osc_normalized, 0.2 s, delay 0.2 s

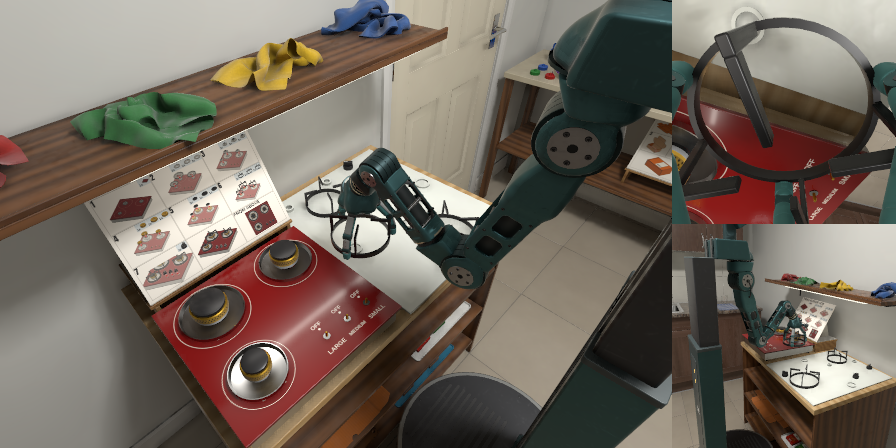R 452 53 145, 0 -1 -100, -98 20 0, 143, tips 0 -81 153, 69 40 153, -68 39 153. Base. Camera -42 585 834, 55 -50 -67, -71 -70 -6

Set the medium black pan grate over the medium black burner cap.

[0.191, 0.199, 0.019, -0.006, -0.006, 0.053, -0.74, 0.000, 0.000, 0.000, 0.000, 0.000, 0.000, 0.000, 0.000, 0.000, 0.000, 0.000, 0.000]
